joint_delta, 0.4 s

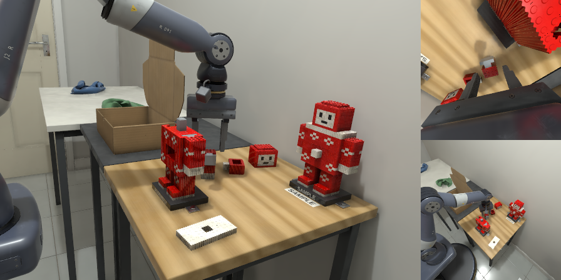R joints 12 34 75 0 70 108, 538 -102 82, 0 0 -100, -87 49 0, 54. Torso joints 355. Base. Camera 132 -676 321, 55 78 -30, 82 -56 6

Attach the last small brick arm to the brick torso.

R502520522505456496500 B500500500
